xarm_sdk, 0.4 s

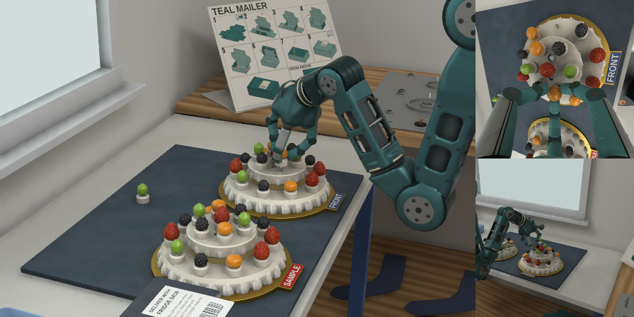R 445 -12 128, 33 -9 -94, -91 25 -35, 21, tips 0 -19 152, 16 9 152, -16 9 152. Base. Camera -253 1100 684, 54 -74 -40, -81 -59 1
arm.set_servo_cartesian([444.7, -12.4, 128.3, -159.8, -0.1, -105.3])
arm.set_gripper_position(120)
arm.move_thumb(0.0, -18.7, 151.7)
arm.move_index(16.2, 9.3, 151.7)
arm.move_middle(-16.3, 9.4, 151.6)
base.move(0.0, 0.0, 0.0)

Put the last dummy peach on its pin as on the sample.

arm.set_servo_cartesian([444.0, -12.5, 118.8, -159.8, -0.1, -105.3])
arm.set_gripper_position(37)
arm.move_thumb(0.0, -10.5, 147.7)
arm.move_index(5.1, 2.9, 145.9)
arm.move_middle(-5.2, 3.0, 145.8)
base.move(-0.1, 0.0, 0.0)
